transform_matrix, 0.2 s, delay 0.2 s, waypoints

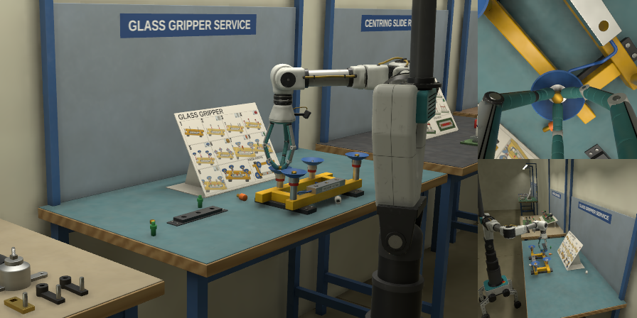R 485 -501 114, 0 0 -100, -4 100 0, 11, tips 0 -11 199, 10 6 199, -11 7 199. Base. Camera -273 1604 618, 39 -90 -21, -92 -40 2
matrix: -0.999 -0.040 -0.002 0.485 -0.040 0.999 0.002 -0.501 0.002 0.002 -1.000 0.114; gripper: 0.011; thumb: 0.000 -0.011 0.199; index: 0.010 0.006 0.199; middle: -0.011 0.007 0.199
base: 0.000 0.000 0.000

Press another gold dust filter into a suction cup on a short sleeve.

matrix: -0.999 -0.049 0.001 0.485 -0.049 0.999 -0.008 -0.501 0.000 -0.008 -1.000 0.111; gripper: 0.000; thumb: 0.000 -0.005 0.197; index: 0.001 0.001 0.196; middle: -0.003 0.003 0.196
